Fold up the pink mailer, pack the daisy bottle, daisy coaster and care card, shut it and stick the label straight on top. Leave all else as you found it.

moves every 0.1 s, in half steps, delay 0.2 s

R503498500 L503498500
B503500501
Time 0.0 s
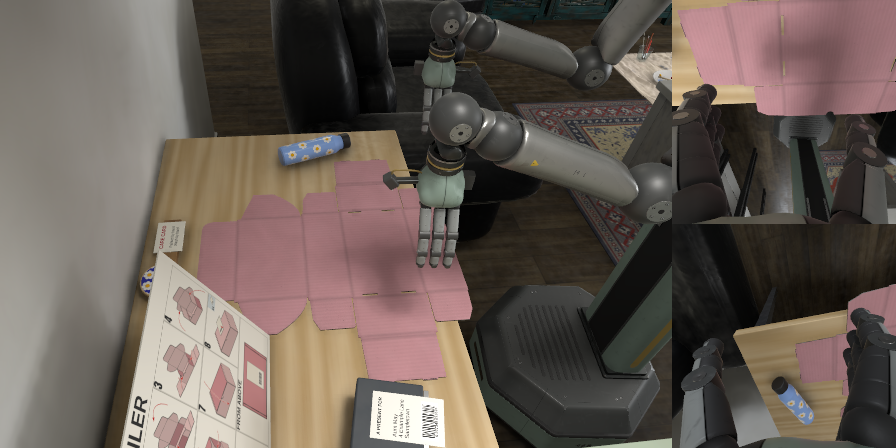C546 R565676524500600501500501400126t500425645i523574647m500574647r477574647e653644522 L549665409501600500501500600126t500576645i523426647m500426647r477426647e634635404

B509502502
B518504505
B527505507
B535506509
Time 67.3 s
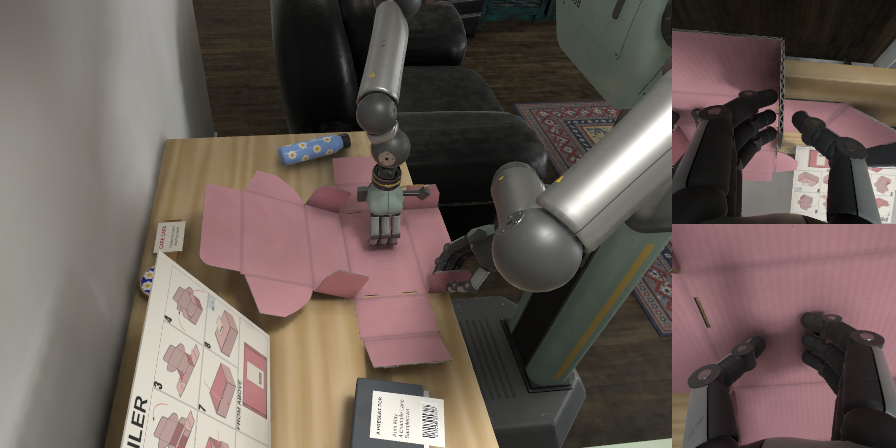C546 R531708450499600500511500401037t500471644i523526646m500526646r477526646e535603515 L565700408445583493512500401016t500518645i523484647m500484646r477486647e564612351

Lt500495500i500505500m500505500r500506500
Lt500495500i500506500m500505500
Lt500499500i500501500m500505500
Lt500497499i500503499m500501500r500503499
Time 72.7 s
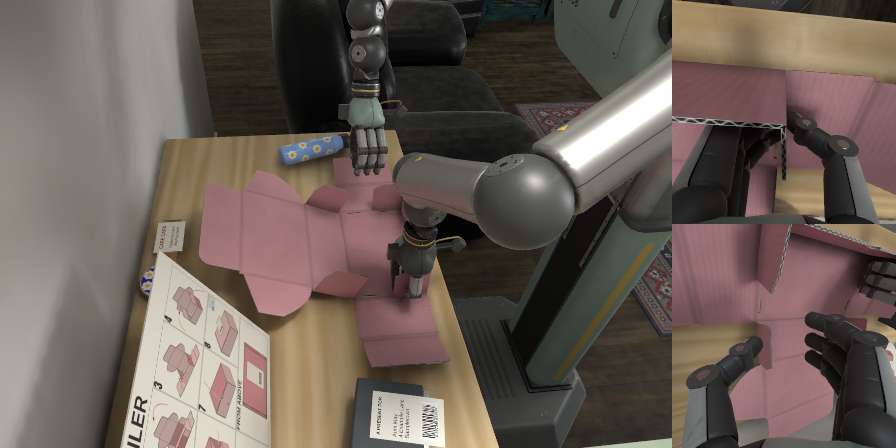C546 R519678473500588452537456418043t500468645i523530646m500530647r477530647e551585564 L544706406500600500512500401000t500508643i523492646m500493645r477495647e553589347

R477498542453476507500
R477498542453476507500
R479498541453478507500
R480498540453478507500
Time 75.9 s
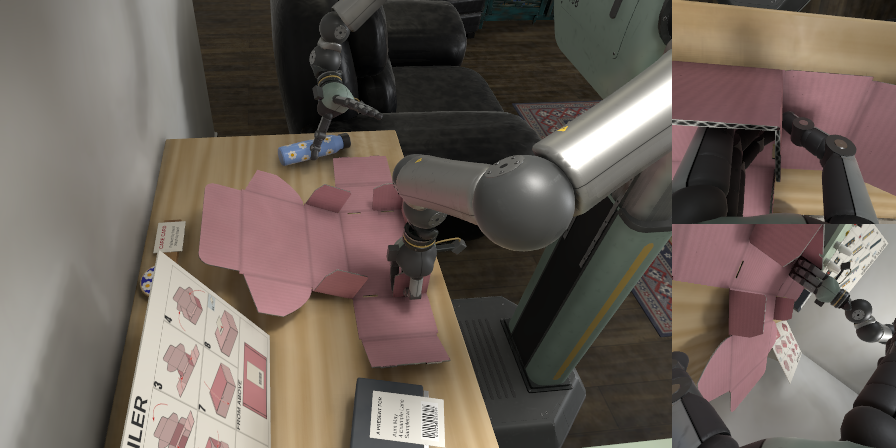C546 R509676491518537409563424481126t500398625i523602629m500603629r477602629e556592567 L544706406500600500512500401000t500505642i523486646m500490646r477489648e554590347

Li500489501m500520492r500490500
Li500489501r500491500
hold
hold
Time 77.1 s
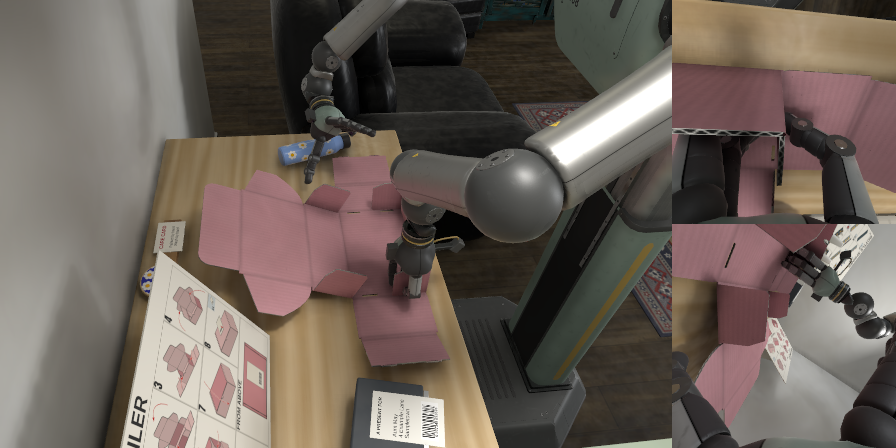C546 R506682481521525406562422493126t500398625i523602629m500603629r477602629e551603553 L543707406500600496512496401000t500503640i523466648m500488646r477469650e552590350

R497520435 L503526497492500497500r500487500
R506504443 L503526497i500491499r500485501
R517488466507500510500 Li500491498r500486501
R533480484514498517500 Li500491498
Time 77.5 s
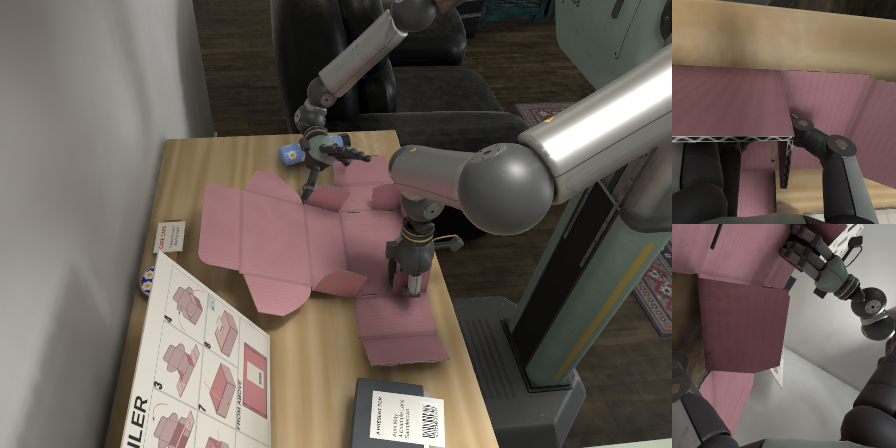C546 R503689464524513404561421505126t500398625i523602629m500603629r477602629e547615530 L543707406501600491511491401000t500503640i523460647m500488646r477469648e550591354

R533482499514496520500 Li500490498
R527490499511494517500
R523498497510494516500
R523500497510494516500
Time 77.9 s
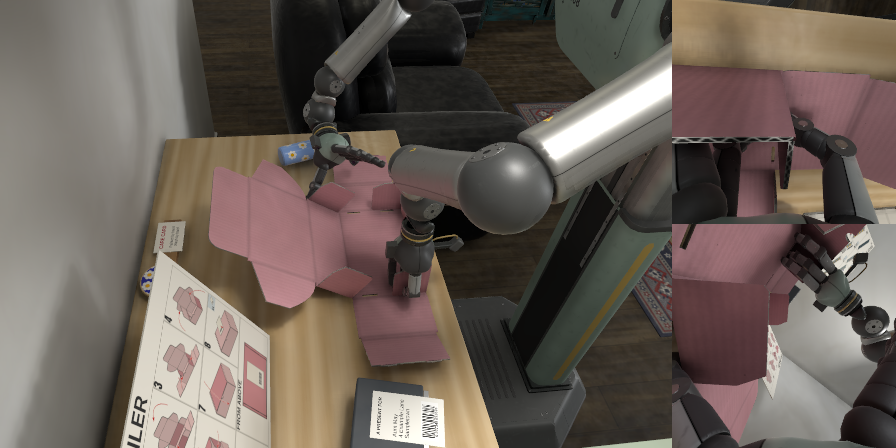C546 R509687461524524406570429500126t500397624i523602629m500602629r477602629e549610544 L543707406500600491512491401000t500503641i523450645m500489646r477469648e550591354

R524500499510492516500
R525502503508490517500
R524504501508488517500t500501501
R524504501510488518500
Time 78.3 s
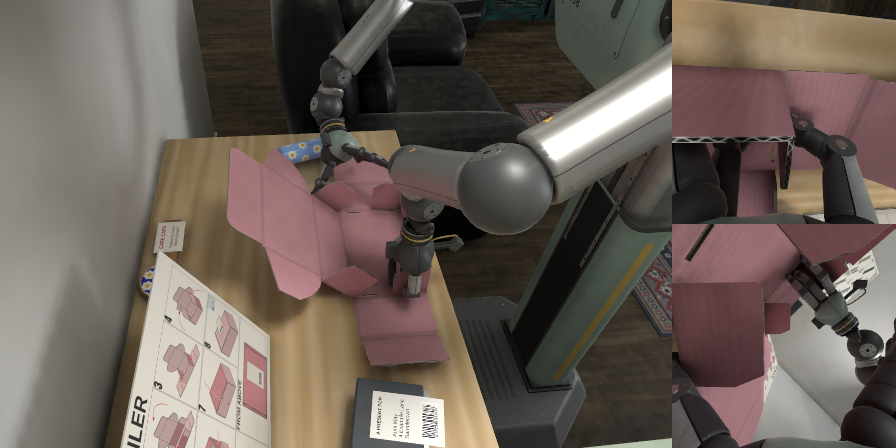C546 R514687461525534409579438498126t500397624i523602629m500602629r477602629e550605550 L543707406501600491512491401000t500503641i523447645m500488646r477468648e550591354

R523504503508488517500
R523504506508486517500
R523504508508484517500e497486506
R521506507508486517500t500502501e497488506
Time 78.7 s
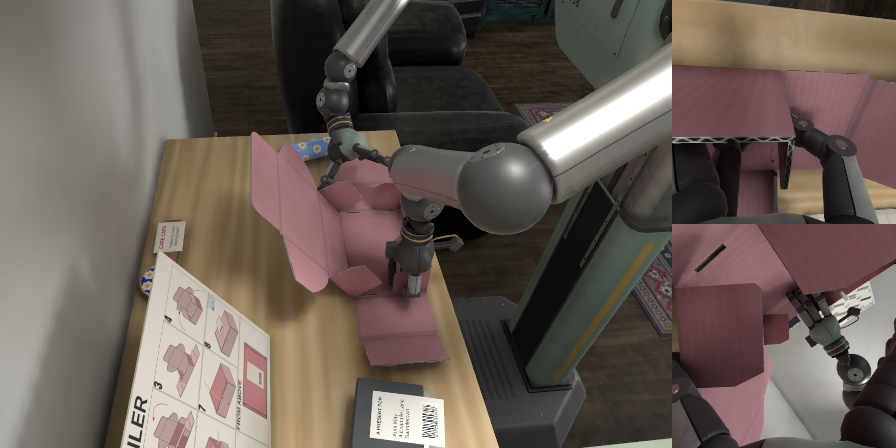C546 R519689462527543414587450502126t500397624i523602629m500602629r477602629e549600553 L543707406501600491512491401000t500503641i523447645m500488646r477469648e550591354

R520506506507488516500
R518506504507490516500
R518508504507490516500
R518508504507490516500
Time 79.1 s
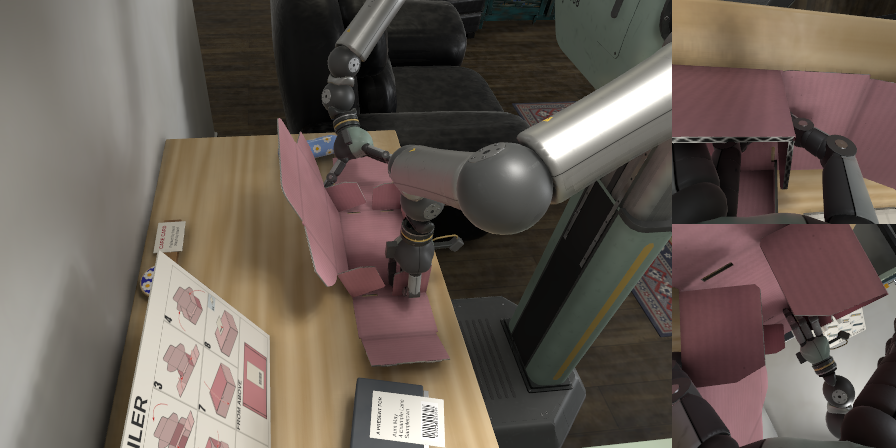C546 R523690464528552420592462508126t500398625i523602629m500602629r477602629e549597555 L543707406501600491512491401000t500503641i523447645m500488646r477468648e550591354

R521512504507492521500t500500501
R525518506507494527500
R524522507506490528500
R518526507504486527500
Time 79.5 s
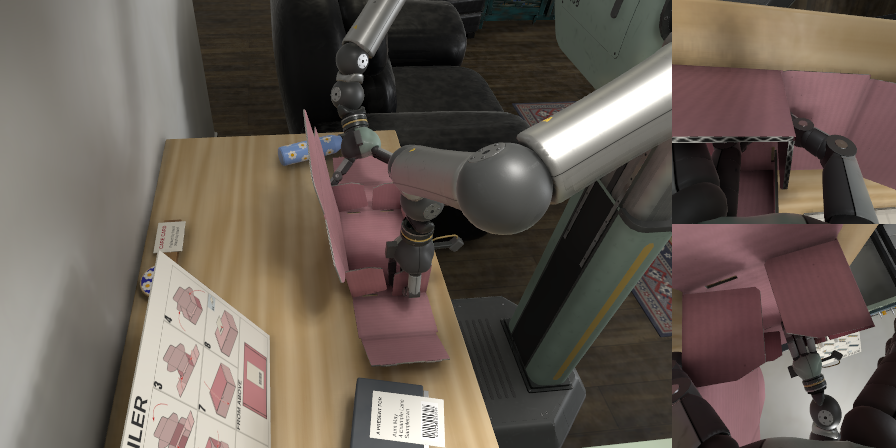C546 R527693466524561424596476511126t500397625i523602629m500602629r477602629e550594558 L543707406501600491512491401000t500503641i523447645m500488646r477468648e550591354

R508526506500486523500
R506526506497486517500
R503524506497488517500t500502502
R503522506497488517500
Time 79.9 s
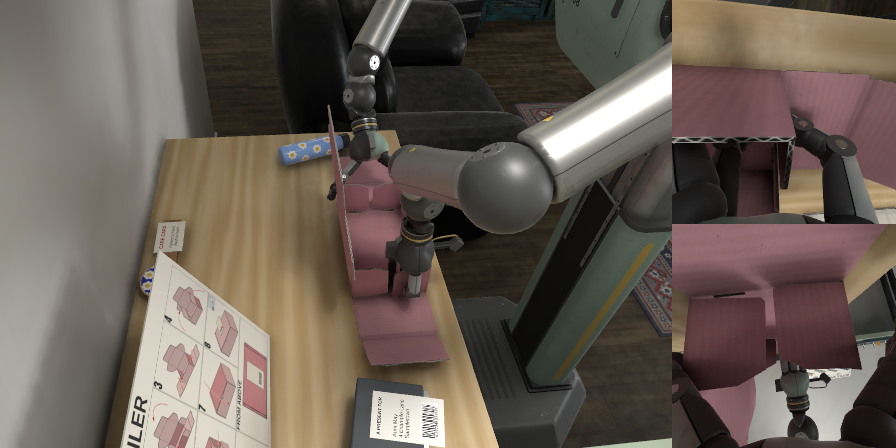C546 R529698468518566427598495520126t500396624i523602629m500602629r477602629e552594561 L543707406501600491512491401000t500503641i523447645m500489646r477468648e550591354

hold
R504508499
Rt500503503
hold
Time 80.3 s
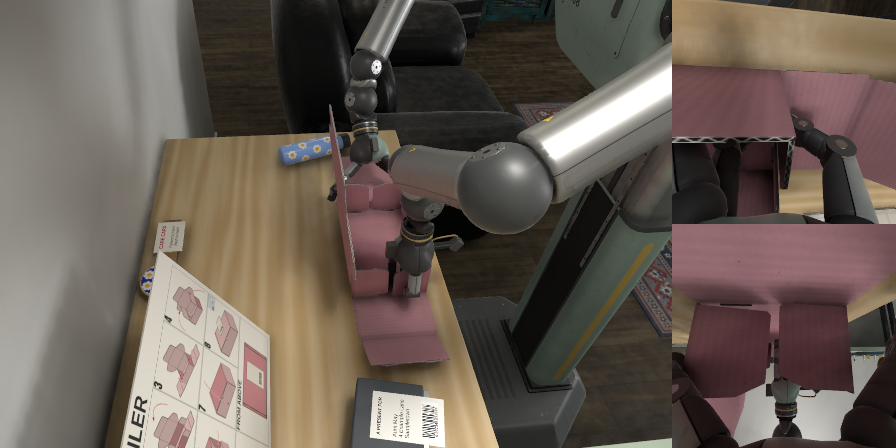C546 R529701470516566427597505525126t500396624i523602629m500602629r477602629e552595561 L543707406501600491512491401000t500503641i523447645m500488646r477468648e550591354

Ri500495505r500494505
Ri500489509r500489509
Ri500487509r500487509
Ri500487509r500487509
Ri500486508r500486508
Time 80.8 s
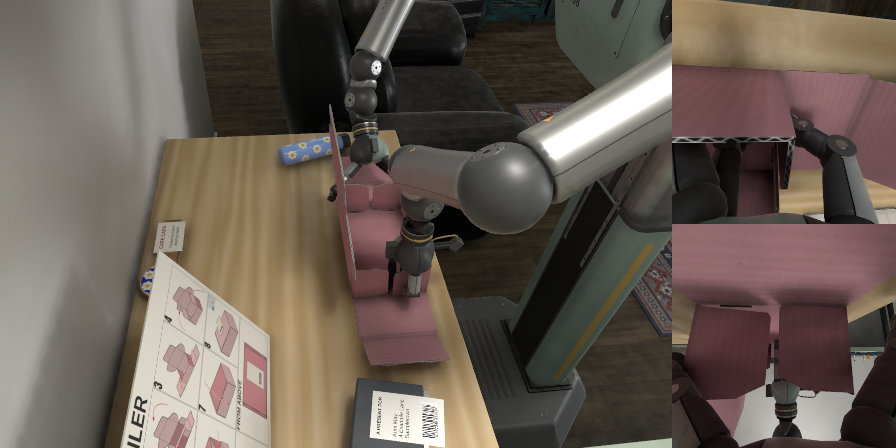C546 R529701470516566427597505525126t500396624i523599633m500602629r477598633e552596560 L543707406501600491512491401000t500503641i523447645m500488646r477468648e550591354

Ri500486507r500486507
Ri500488506
Ri500491504r500492503
Ri500492503r500494502
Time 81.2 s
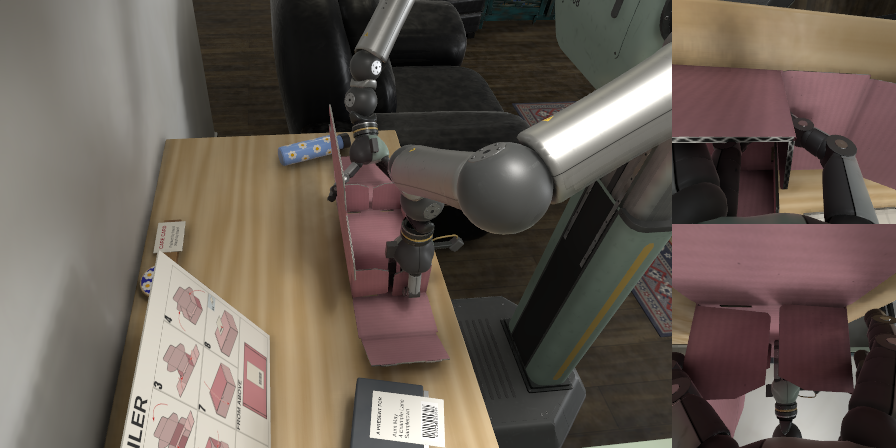C546 R529701470516566427597505525126t500396624i523582643m500602629r477581643e552596560 L543707406501600491512491401000t500503641i523447645m500488646r477468648e550591354

Rr500492503
Rr500491503
Ri500496500r500490503
Rr500490503
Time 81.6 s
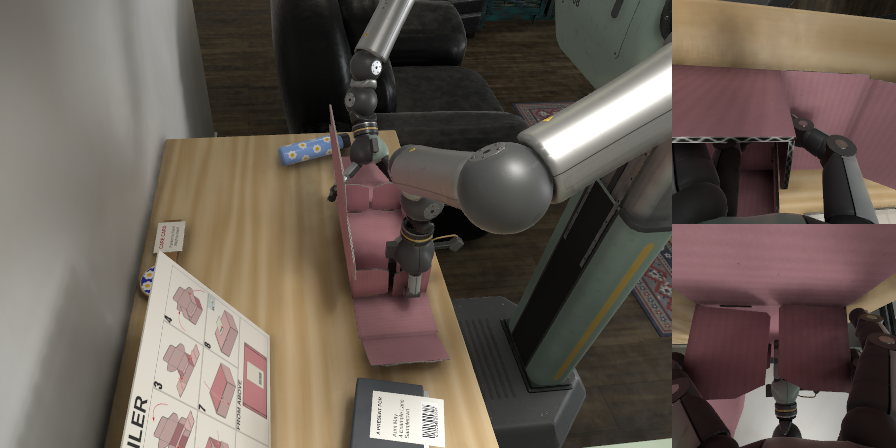C546 R529701470516566427597505526126t500396624i523572647m500602629r477575645e552596560 L543707406501600491512491401000t500503641i523447645m500488646r477468648e550591354

Ri500496500r500490503
Ri500495501r500490503
R497502494500498500500
R494504494500500503500
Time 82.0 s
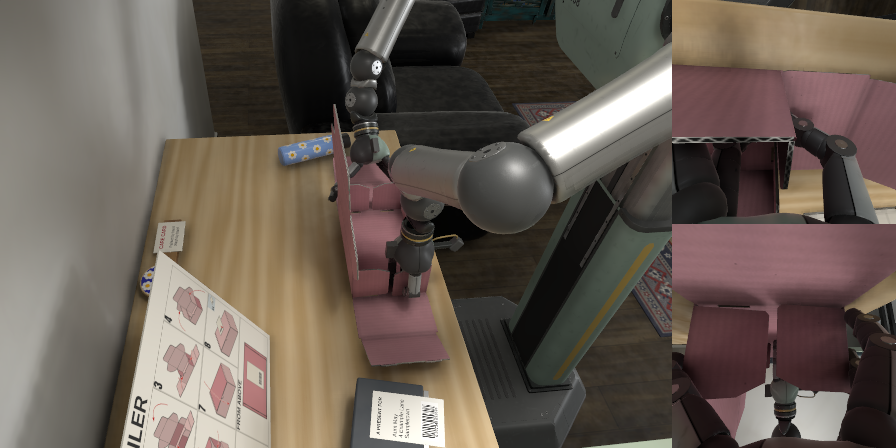C546 R529701470516566427596505526126t500396624i523567648m500602629r477571646e552596560 L543707406501600491512491401000t500503641i523447645m500488646r477468648e550591354

R494506494500500506500
R494510494500500508500
R492512494499500510500i500497500r500498501
R492512494499500510500r500496501
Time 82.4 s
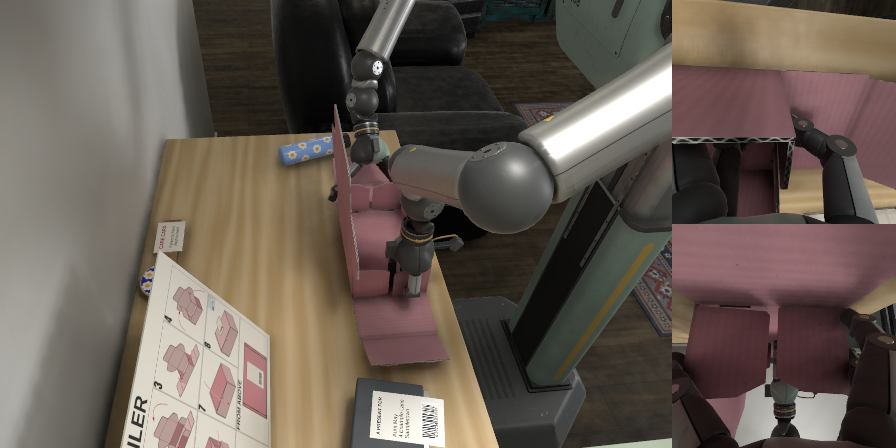C546 R529702470515566427596507526126t500397624i523563648m500602629r477571646e553596561 L543707406501600491512491401000t500503641i523447645m500488646r477468648e550591354

R492514494500498511500i500497500r500493502
Ri500494501r500490503
R494514497i500493501r500486504
R494514497500498508500r500485504
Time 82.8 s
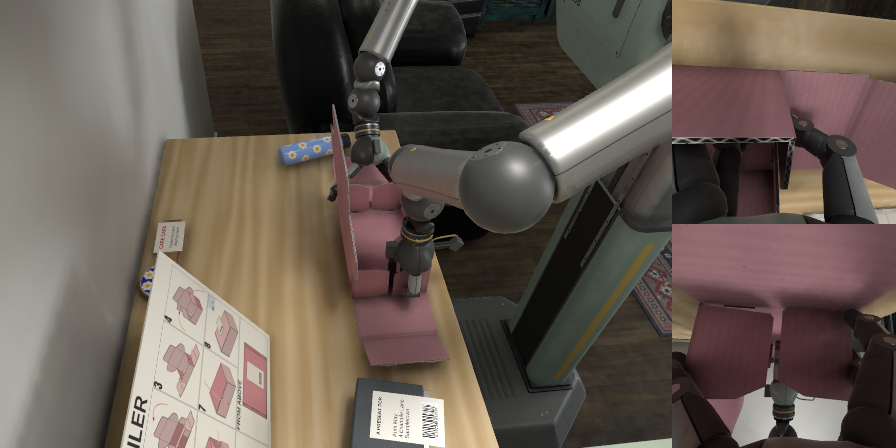C546 R528702470512566426596511525126t500397625i523566647m500602629r477574645e553597561 L543707406500600491512491401000t500503641i523447645m500488646r477468648e550591354

Lt500487493i500505501m500516494r500486501
L503520497t500494497i500502501m500509497r500494501
L503514497t500501500i500499500m500501500r500500501
L503508497m500501500r500499500
L503504497t500501500i500497499m500500499
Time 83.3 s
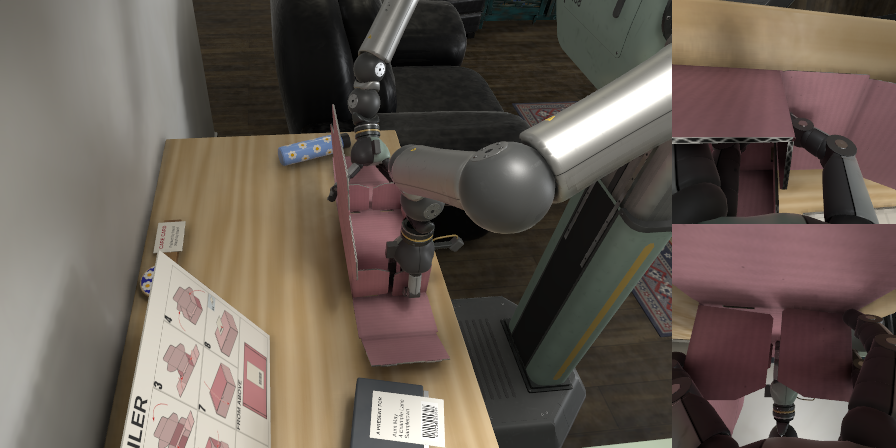C546 R529703470512566426596511525126t500397625i523566646m500602629r477573645e553597561 L543707406501600491512491401000t500503640i523450645m500488647r477468648e550591354

L503488497i500497500m500499500r500498500
L503464497t500501500i500497500m500499500r500497500e490474501
L501436499t500507501i500494500m500495500r500494500
L501418499t500520502i500494500m500487499r500493499
